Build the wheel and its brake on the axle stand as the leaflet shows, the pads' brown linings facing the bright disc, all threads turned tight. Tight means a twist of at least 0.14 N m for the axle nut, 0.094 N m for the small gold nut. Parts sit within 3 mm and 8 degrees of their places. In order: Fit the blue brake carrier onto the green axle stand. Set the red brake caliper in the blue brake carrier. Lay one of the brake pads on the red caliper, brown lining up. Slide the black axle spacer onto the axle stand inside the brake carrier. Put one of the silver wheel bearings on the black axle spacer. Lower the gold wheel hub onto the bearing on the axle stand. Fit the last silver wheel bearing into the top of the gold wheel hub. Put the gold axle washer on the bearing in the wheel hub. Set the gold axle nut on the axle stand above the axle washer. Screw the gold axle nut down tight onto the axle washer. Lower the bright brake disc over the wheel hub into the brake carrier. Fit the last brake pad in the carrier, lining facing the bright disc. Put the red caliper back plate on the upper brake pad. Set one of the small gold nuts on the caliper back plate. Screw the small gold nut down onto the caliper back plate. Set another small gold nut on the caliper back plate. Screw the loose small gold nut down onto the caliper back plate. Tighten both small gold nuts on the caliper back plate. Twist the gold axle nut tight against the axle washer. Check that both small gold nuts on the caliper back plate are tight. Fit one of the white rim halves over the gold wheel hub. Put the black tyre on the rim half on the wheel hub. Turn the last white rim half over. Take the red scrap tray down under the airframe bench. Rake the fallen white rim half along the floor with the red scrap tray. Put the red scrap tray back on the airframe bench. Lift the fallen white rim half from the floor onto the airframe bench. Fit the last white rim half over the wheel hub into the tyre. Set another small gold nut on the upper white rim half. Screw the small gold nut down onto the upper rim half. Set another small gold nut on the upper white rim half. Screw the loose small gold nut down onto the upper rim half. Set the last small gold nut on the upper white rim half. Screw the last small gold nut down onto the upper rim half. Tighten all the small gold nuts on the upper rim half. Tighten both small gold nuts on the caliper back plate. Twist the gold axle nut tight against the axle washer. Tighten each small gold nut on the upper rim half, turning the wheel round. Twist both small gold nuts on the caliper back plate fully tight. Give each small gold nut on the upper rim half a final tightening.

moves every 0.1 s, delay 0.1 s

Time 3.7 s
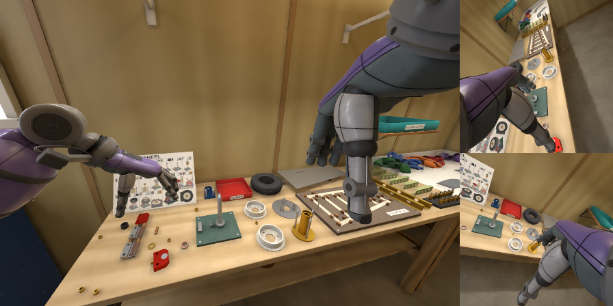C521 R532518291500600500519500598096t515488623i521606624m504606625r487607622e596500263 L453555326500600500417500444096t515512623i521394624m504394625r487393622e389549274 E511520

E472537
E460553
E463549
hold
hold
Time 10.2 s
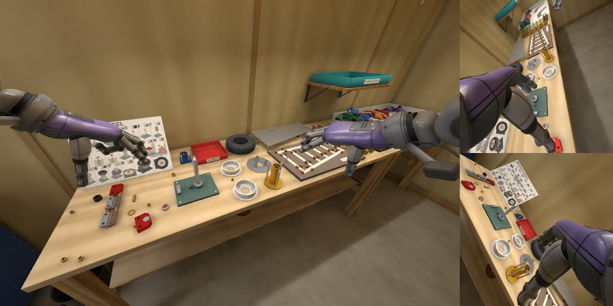C533 R564554329503594533426480565096t515488623i521606624m504606625r487607622e618555251 L438549319500600500427500431096t515512623i524395624m506394625r490460567e382544257 E501533

R513515476481504502500e503500492
R510510481485503501500e502499495
R506506486490502501500e501499496
R503504492494501501500
R501501497
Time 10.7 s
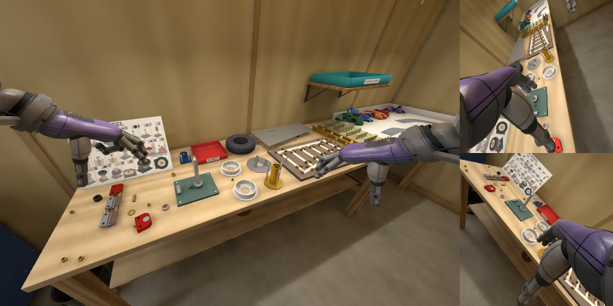C533 R570562316500600502431499573096t515488623i521606624m504606625r487607622e620555247 L438549319500600500427500431096t515512623i524395624m506394625r490460567e382545257 E501533

hold
hold
hold
B506502501
B516506503
B529511505
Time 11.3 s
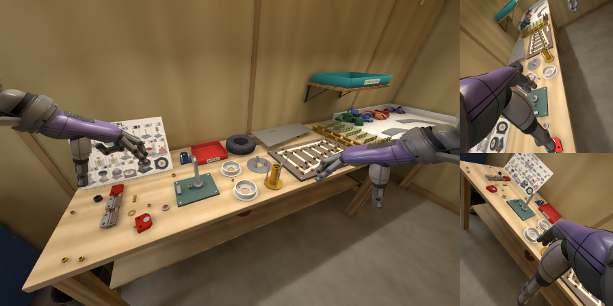C533 R570562316500600500431500573096t515488623i521606624m504606625r487607622e620555247 L438549319500600500427500431096t515512623i524395624m506394625r490460567e382545257 E501533

B540515506
B549518508
B556521509
B560523510
B563524510
